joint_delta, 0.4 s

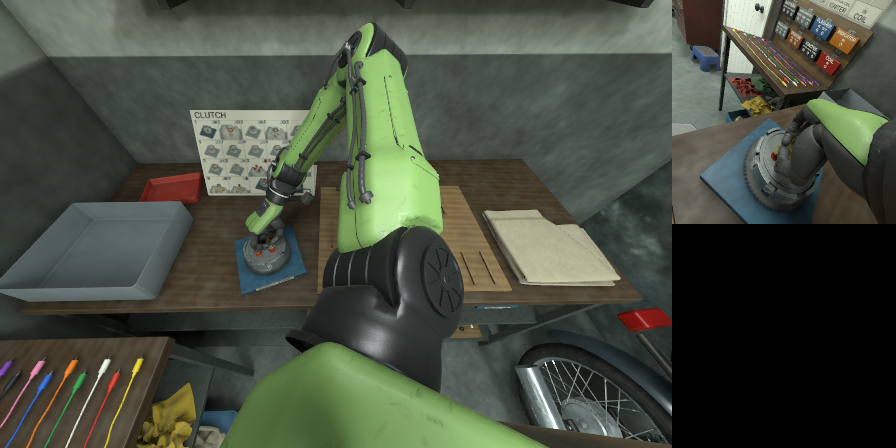R joints -49 115 106 28 73, 392 -306 94, -8 14 -99, 50 86 9, 0, tips 18 36 107, 19 56 109, 7 45 63, -10 43 55. Torso joints 735. Base. Head -66 52. Camera 81 -69 633, 25 -56 -79, -91 -41 0

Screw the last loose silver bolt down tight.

R500499501498501506t500495500i499505499m500500500r500499501 B500500500
